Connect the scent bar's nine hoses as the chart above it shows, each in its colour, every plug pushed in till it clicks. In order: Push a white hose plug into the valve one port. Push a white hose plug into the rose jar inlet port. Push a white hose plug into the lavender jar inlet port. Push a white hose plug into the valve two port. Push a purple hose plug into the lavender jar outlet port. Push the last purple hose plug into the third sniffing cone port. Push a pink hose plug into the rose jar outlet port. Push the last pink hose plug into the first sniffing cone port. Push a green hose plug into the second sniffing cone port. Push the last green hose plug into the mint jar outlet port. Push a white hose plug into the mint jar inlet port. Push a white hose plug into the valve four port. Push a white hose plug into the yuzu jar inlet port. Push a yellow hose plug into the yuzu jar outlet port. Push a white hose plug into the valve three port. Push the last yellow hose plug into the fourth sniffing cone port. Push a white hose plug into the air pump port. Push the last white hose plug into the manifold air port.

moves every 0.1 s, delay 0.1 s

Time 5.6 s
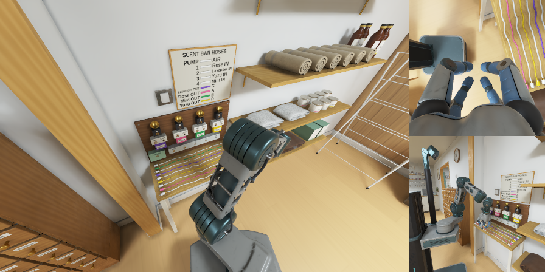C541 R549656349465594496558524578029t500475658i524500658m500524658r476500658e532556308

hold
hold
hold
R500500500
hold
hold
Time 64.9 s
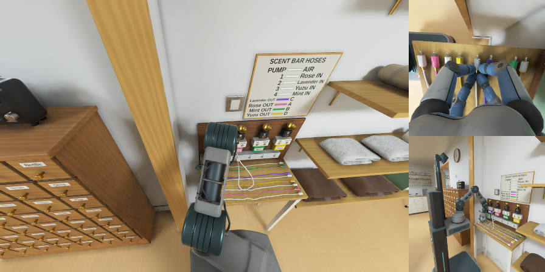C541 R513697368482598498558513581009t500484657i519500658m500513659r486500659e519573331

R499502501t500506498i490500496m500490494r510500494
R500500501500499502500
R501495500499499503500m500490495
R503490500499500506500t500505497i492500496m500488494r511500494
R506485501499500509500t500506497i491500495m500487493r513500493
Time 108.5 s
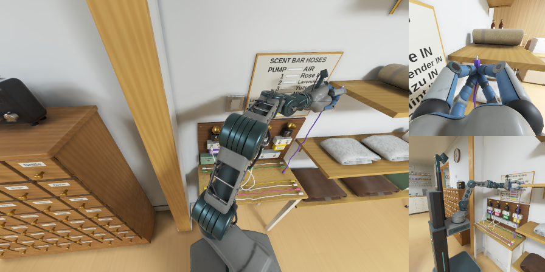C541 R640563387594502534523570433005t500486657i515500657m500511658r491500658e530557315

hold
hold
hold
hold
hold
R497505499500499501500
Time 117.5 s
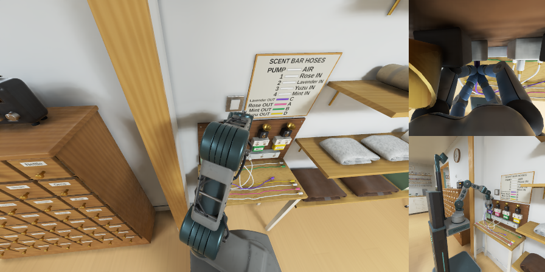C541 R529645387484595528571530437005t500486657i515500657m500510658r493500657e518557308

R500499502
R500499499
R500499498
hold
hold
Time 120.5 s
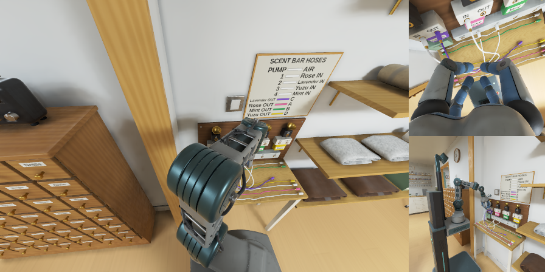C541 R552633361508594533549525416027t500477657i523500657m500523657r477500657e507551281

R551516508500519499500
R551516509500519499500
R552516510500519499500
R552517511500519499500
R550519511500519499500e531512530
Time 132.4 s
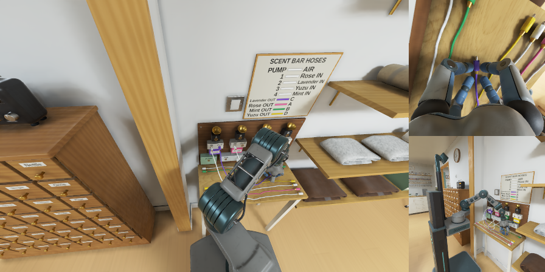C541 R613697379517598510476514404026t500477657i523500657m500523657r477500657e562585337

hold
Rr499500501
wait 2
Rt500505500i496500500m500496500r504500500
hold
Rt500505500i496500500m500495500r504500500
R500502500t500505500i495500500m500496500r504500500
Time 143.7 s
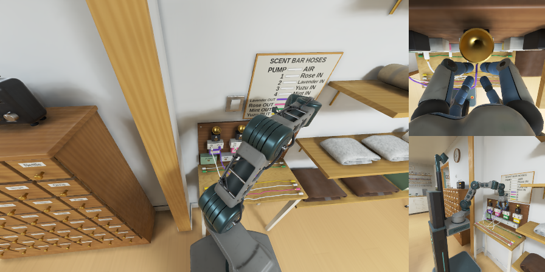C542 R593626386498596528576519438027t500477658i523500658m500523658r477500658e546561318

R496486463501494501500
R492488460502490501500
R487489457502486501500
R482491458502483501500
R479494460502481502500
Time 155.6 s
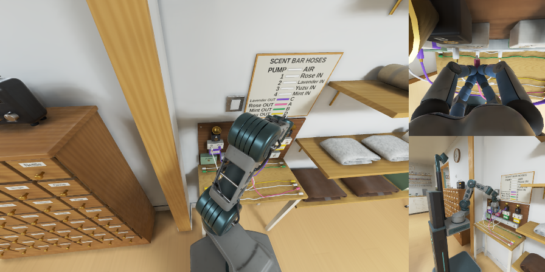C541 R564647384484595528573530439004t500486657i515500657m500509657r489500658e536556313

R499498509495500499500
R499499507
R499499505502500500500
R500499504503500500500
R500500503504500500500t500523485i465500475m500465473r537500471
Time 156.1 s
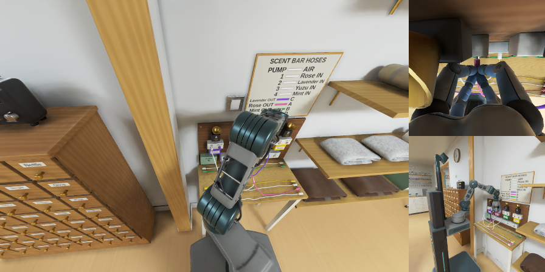C541 R564646388485596523573526437004t500486657i515500657m500509657r489500659e537557318

R500500502504500500500
Rt500526482i461500470m500462468r540500466
Rt500529480i458500466m500459464r544500462
R500499502501500500500t500530478i457500463m500457461r545500459
hold
hold
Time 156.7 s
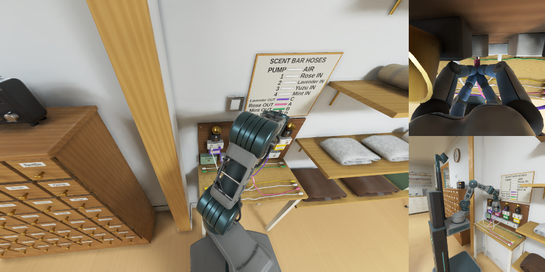C541 R564646388485595526573529438003t500487657i515500657m500509657r489500658e537557317

R500498504
R500498506
R499498509
R498498511
R498498512
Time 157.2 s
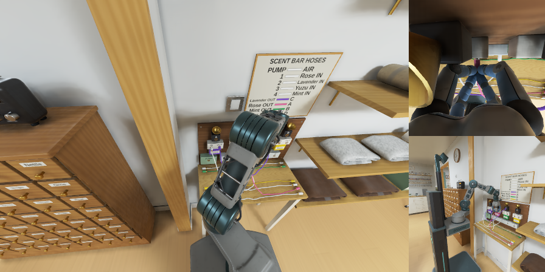C541 R564646389484596525573528437003t500487657i515500657m500509657r489500658e537557318

R498498513
R499499510
hold
hold
R499499507
R500499503
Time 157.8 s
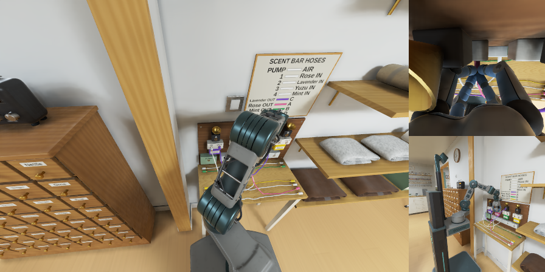C541 R564646390484595526573529438003t500487657i516500657m500509657r489500658e538558319

R500500500
R501500497
hold
hold
Rt500529479i457500464m500458462r544500460
Rt500521486i466500475m500468474r534500473
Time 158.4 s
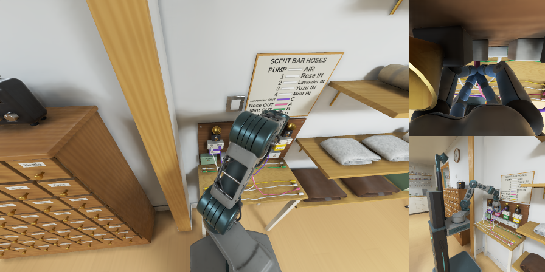C542 R564646389485595527573529438003t500487657i516500657m500509657r489500658e537557317

Rt500504496i488500492m500492492r509500491
Rt500492500i505500499m500511499r490500498
Rt500490501i508500500m500514500r488500499
Rt500490502i510500502m500515502r487500501
Rt500493501i506500501m500508501r493500501
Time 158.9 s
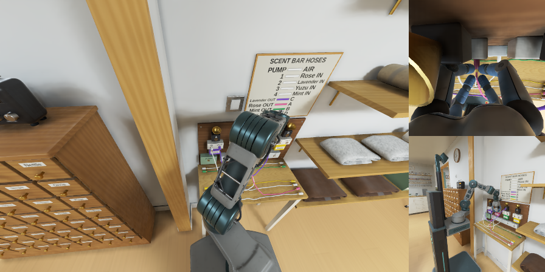C541 R564646389485595527573529438021t500479657i520500657m500519656r480500657e537557317

Rt500495501i502500501m500502501r498500501
Rm500499500r501500500
R499498500t500498501i499500500
R500497498m500499500
R501494493
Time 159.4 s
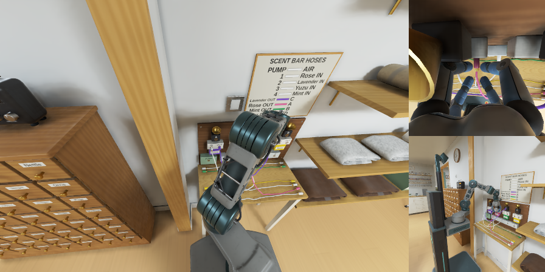C541 R564645388485595527573529438030t500474658i523500658m500524657r476500657e537557317

R502492487t500502500
R503488479t500503499
R504486472500501499500
R507483466501504498500
R508481462501507497500
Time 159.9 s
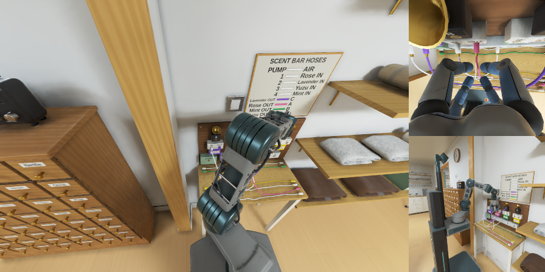C542 R566640378486595528572529437027t500477657i523500658m500523657r477500657e533554310

R510477458501511495500
R512474457501514494500
R514475458501516494500
R517479462501518495500
R522488469500519496500e483500488
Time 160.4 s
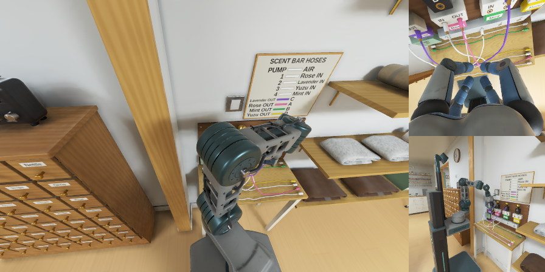C541 R573627357502594533559526423027t500477657i523500658m500523657r477500657e517551296

R526498477500519497500
R530509485499519499500
R535517492499519499500
R537521495499520500500
R536521495500520499500
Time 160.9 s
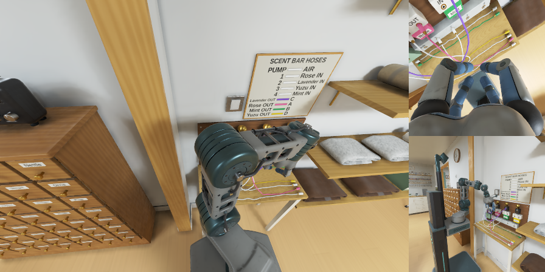C542 R588630347516594530530524408027t500477657i523500658m500523657r477500657e516551294

R536521497500519499500
R536521498500519499500
R538521498500520499500
R538522498500519499500
R536524500500517500500
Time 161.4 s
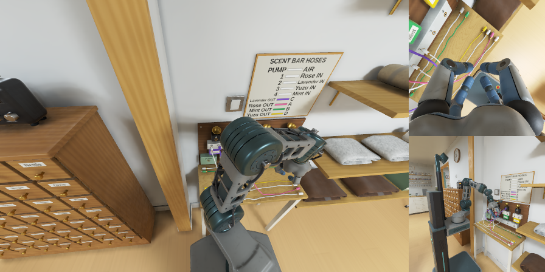C541 R608641346526594522496524403027t500477657i523500658m500523657r477500657e530552302

R533527502500516500500
R529531505500513499500
R525535507500510499500
R522538509500508499500
R521540510500507500500
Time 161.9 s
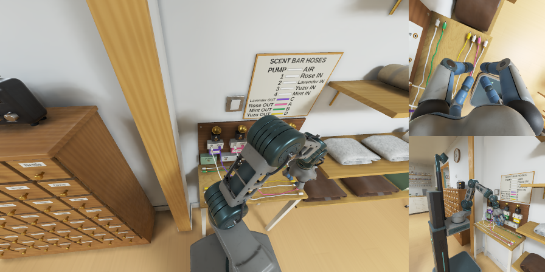C541 R623657347529594515473523407027t500477657i523500658m500523657r477500657e547556311

R520540510500507500500
R521539510500507499500e529523518
R520539510500507499500e528525518
R520539509500507500500e528525517
R519536509501506500500
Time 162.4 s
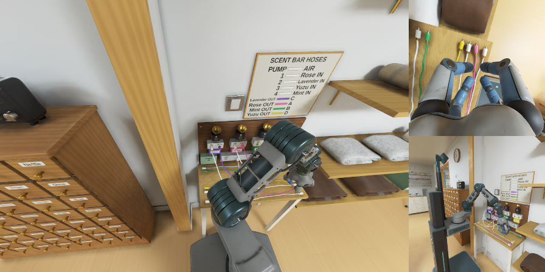C542 R634678352531595510460522411027t500477657i523500658m500523657r477500657e564567320

R516531508501505500500
R510521506500503499500
R506512504500502499500
R503506502
hold
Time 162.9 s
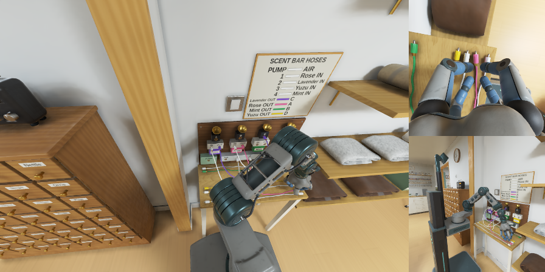C541 R640690355531595508454522414027t500477657i523500658m500523657r477500657e575577327

hold
hold
R501502500
R503504501500500501500
R504507502
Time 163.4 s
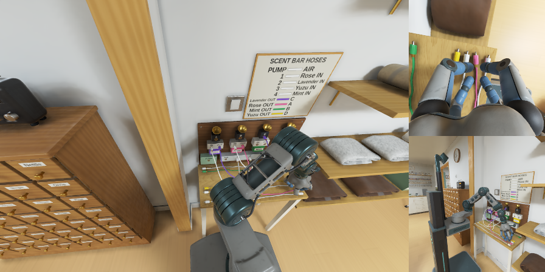C541 R641691355531595508454523414027t500477657i523500658m500523657r477500657e575577327

R505510502499499502500
R506511501499499503500
R506511501499499503500
R504510501500500503500
R502508500500500503500
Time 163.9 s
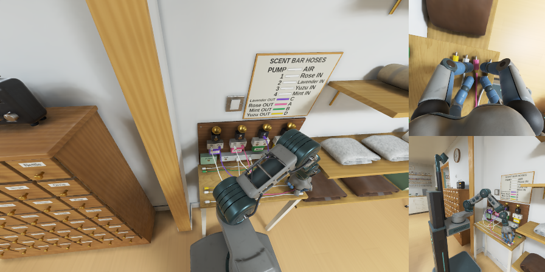C541 R643696356527596507454519413027t500477657i523500658m500523657r477500657e580581329

R501505500500500502500
R501505501499500501500
hold
Rm500501501r499500501
hold
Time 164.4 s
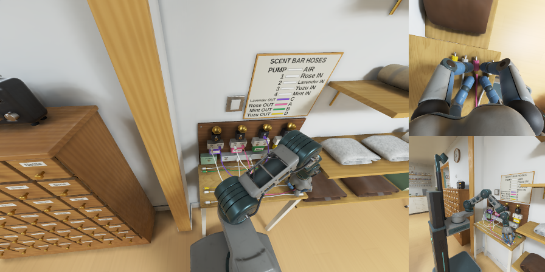C541 R644697356524597506454517413026t500477657i523500658m500522657r478500657e583583330

hold
Rt500505500i495500500m500497501r503500501
hold
Rt500505500i495500500m500497501r503500501
Rt500505500i495500500m500497501r503500501
Rt500505500i495500500m500497501r503500501
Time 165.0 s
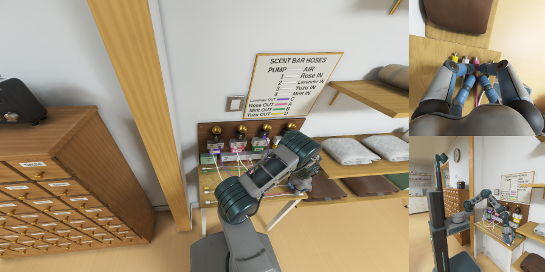C541 R644697356524597507454517413017t500482657i519500658m500518657r482500657e583583330

Rt500505500i495500500m500496501r504500501
Rt500499500i500500499m500496501r504500501
Rt500499499i500500499m500496500r504500500
Rm500495500r505500500
Rm500494500r506500500
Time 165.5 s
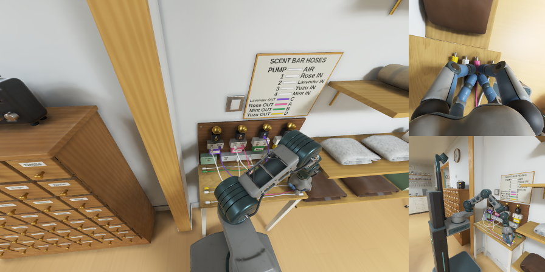C541 R644697356524597507454518413010t500484658i516500658m500513658r487500658e583583330

Rm500499499
Rm500499499r508500499
Rt500504499i493500497m500490495r510500495
R501505499t500504498i492500496m500488495r510500494
Rt500504498r510500494
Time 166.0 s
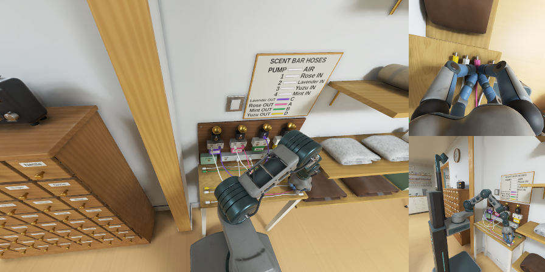C541 R644697356524597507454518413009t500485657i515500657m500513658r490500659e583583330

R501504499500500500500t500504498i491500496m500487494r511500494
Rt500505497i490500495m500486493r513500493
R500503499t500506497i489500495m500485493r514500492
R500501499500500499500t500507497i488500494m500484492r515500491
R499498499501500498500i487500494m500483491r516500491
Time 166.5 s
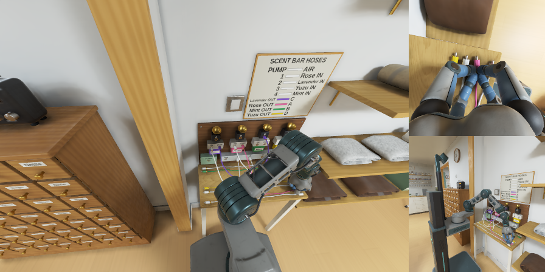C541 R644697356524597507454518413007t500485656i515500657m500512658r490500659e583583329

R498493498501499496500t500508496i486500493m500482490r517500490
R497487497502498494500t500509495i485500492m500480489r518500489
R496485497502497492500t500510495i483500491m500479488r520500488
R496487497502496492500t500511494i482500490m500478487r521500487
R496490498502496493500i481500489m500477486r522500486
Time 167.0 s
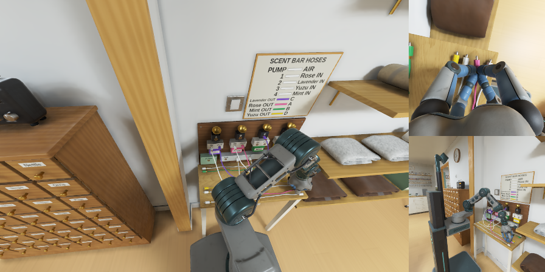C541 R643693355532594510458524412007t500485657i515500657m500512658r490500658e577579327

R498492498502498495500t500512493i480500488m500476485r523500485
R499495499501499497500t500513493i479500487m500475485r524500485
Ri478500487m500474484r525500484
Rt500514492i477500486m500473483r526500483
Rt500515492i476500485m500472482r527500482
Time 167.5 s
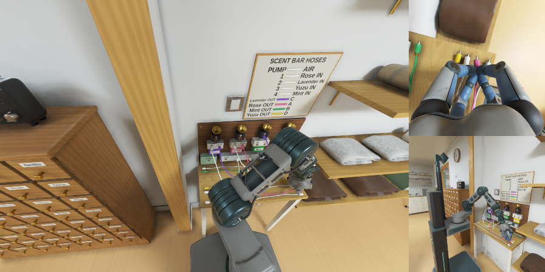C541 R642689354539591514464529411007t500485656i515500657m500511658r491500658e573576325

Rt500516491i475500484m500471481r528500481
R500499499i473500483m500470480r529500480
R497496498500499500500t500517490i472500482m500469479r530500479
R493490496500498500500t500518490i471500481m500468478r531500478
R486480493501495499500t500519489i470500480m500467477r532500477
R480471489501493498500i469500479m500466476r533500476
R475463486501492497500t500520488i469500478m500465475r533500475
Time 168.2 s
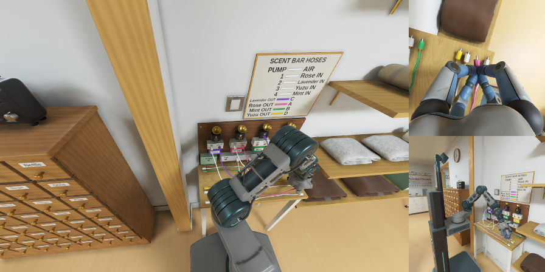C542 R639685353539591516467530410007t500485656i515500657m500511658r491500658e569572322

R472458485501491497500t500521487i468500477m500464473r534500473
R470456483501490497500i467500476r535500473
R469455483502489498500t500522486i466500475m500462471r536500471
R467457486502488499500t500523485i465500473m500462470r537500470
R466459488501487499500i464500473m500461469r538500469
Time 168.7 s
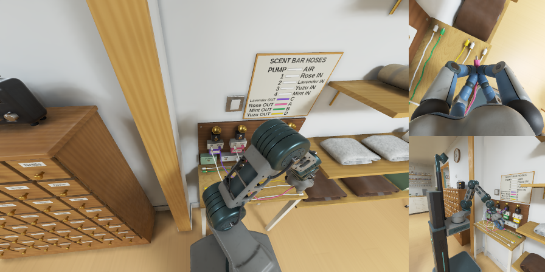C541 R624663345541588525485534407006t500485656i515500657m500511658r491500658e548557308

R463462491500484499500t500524484i463500472m500460468r538500468
R460464493500482500500i462500471m500459467r539500467e455492478
R459465495500481501500t500525483i461500469m500458466r540500466
R458465496500481501500t500526483m500458465r540500465
R459466498499480501500t500526482i460500467m500457463r541500463e462499493
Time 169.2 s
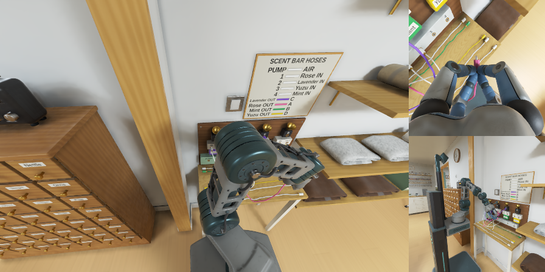C541 R604642340534586538513535407006t500485656i515500657m500511658r492500658e523551296

R459466499499479501500t500527481i459500466m500456462r542500462e466501498
R459467499500480501500e471503504
R459470500500481501500t500528480i458500464m500455460r543500460e476504504
R457476504500481501500
R454482508500482501500
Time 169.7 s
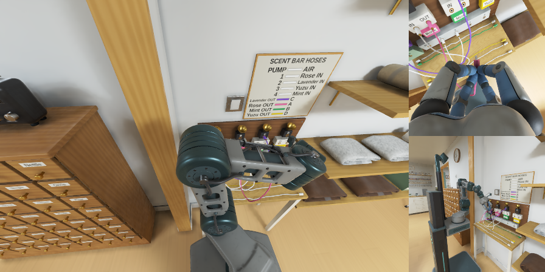C541 R582625340519586547544535417006t500486656i515500657m500511658r492500658e504552294

R451491512501485501500
R449498515501487501500
R447502518502487501500t500526482i460500467m500457463r540500464
R447504519502487501500t500522487i466500475m500463472r534500473e482504470
R448505519502488501500e487503467
